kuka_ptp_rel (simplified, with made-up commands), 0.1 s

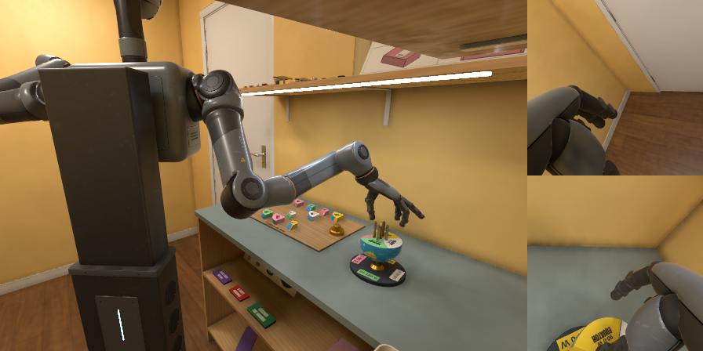R joints -36 14 50 114 11 -75 55, 103 -694 166, 8 1 -100, -14 -99 -2, 86, tips 17 22 123, 28 96 125, 6 153 101, -17 98 121. L joints -31 75 55 131 84 -82 23, 416 443 463, 0 -1 -100, -100 -1 0, 96, tips 17 13 122, 29 -106 123, 6 -107 125, -18 -107 121. Torso joints 805. Base. Camera -666 -384 495, 97 7 -25, 6 -100 -1

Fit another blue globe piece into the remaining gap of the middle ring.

R: PTP_REL {A1 -1.08, A2 0.12, A3 -0.15, A4 2.76, A5 2.19, A6 -0.42, A7 -2.64}
R: GRIP(86.7)
